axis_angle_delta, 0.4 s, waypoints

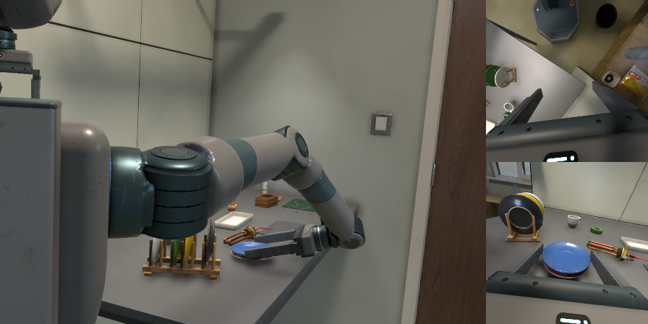R 598 -576 32, 49 82 -27, 86 -52 -1, 119. L 580 45 334, 0 0 -100, 0 100 0, 128. Camera -556 -123 427, 94 -33 -13, -32 -94 6

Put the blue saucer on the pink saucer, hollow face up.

right position: 0.0 0.0 -0.6; rotation: 0.83 -0.55 0.04 0.3; gripper: 11.0
left position: -0.1 0.1 0.0; rotation: -0.50 -0.87 0.04 0.1
